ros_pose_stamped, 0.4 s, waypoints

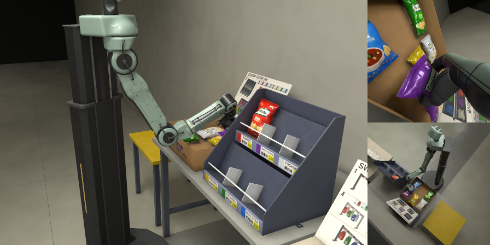R 345 548 888, 33 43 -84, -85 52 -7, 69, tips 20 13 149, 30 102 150, 8 100 149, -13 50 73. Base. Camera 1146 -1014 1562, -56 76 -33, 81 59 -1
pose: {position: {x: 0.3450, y: 0.5485, z: 0.8883}, orientation: {x: -0.477, y: 0.831, z: 0.109, w: 0.263}}
gripper: {position: 0.0691}
thumb: {thumb_x: 0.0199, thumb_y: 0.0131, thumb_z: 0.1490}
index: {index_x: 0.0303, index_y: 0.1023, index_z: 0.1501}
middle: {middle_x: 0.0082, middle_y: 0.1004, middle_z: 0.1495}
ring: {ring_x: -0.0131, ring_y: 0.0497, ring_z: 0.0726}
base: {forward: 0.0000, left: 0.0000, turn_left: 0.000}

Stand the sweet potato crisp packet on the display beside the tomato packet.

pose: {position: {x: 0.3418, y: 0.5462, z: 0.9069}, orientation: {x: -0.474, y: 0.829, z: 0.118, w: 0.273}}
gripper: {position: 0.0676}
thumb: {thumb_x: 0.0189, thumb_y: 0.0135, thumb_z: 0.1490}
index: {index_x: 0.0304, index_y: 0.1013, index_z: 0.1501}
middle: {middle_x: 0.0082, middle_y: 0.0989, middle_z: 0.1494}
ring: {ring_x: -0.0131, ring_y: 0.0490, ring_z: 0.0766}
base: {forward: -0.0001, left: 0.0000, turn_left: 0.000}
